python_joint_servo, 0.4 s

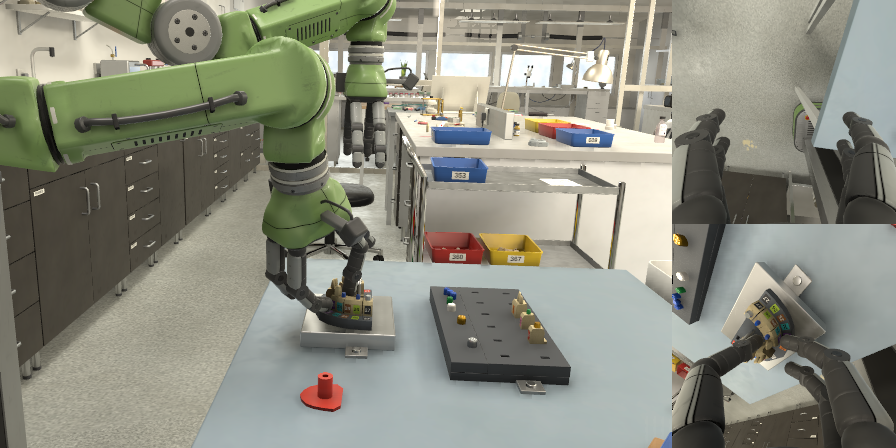R joints -13 -34 32 102 164 105 -55, 353 -61 48, 15 33 -93, -79 -52 -31, 18, tips 18 -30 147, 18 4 144, -18 8 146, -18 -99 132. L joints 20 -21 74 56 54 -140 124, 453 332 157, 0 0 -100, 0 -100 0, 126, tips 18 74 147, 18 -74 147, -18 -74 147, -18 74 147. Torso joints 838. Base. Camera 307 -755 298, 9 97 -24, 100 -9 2
right.servo_j([-0.221, -0.598, 0.552, 1.788, 2.864, 1.830, -0.955])
right.gripper.move(0.018)
right.move_thumb(0.018, -0.030, 0.147)
right.move_index(0.018, 0.004, 0.144)
right.move_middle(-0.018, 0.008, 0.146)
right.move_ring(-0.018, -0.099, 0.132)
left.servo_j([0.346, -0.367, 1.286, 0.985, 0.943, -2.447, 2.168])
left.gripper.move(0.126)
left.move_thumb(0.018, 0.074, 0.147)
left.move_index(0.018, -0.074, 0.147)
left.move_middle(-0.018, -0.074, 0.147)
left.move_ring(-0.018, 0.074, 0.147)
torso.move(0.838)
base.move(0.000, 0.000, 0.000)

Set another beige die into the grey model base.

right.servo_j([-0.229, -0.568, 0.645, 1.806, 2.752, 2.004, -0.895])
right.gripper.move(0.019)
left.servo_j([0.346, -0.364, 1.284, 0.983, 0.943, -2.446, 2.168])
